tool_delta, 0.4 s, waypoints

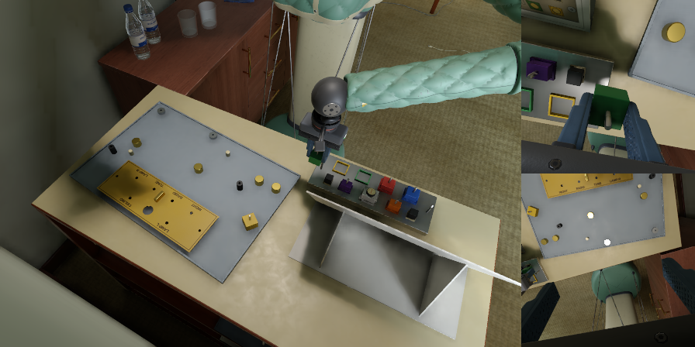R -220 293 663, 0 100 0, -85 0 53, 110. L 160 718 569, 0 100 0, -88 0 48, 33. Camera 1660, 1 82 58, 100 -1 0

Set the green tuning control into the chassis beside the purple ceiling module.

R499501502500500500500 L439376515500500499490
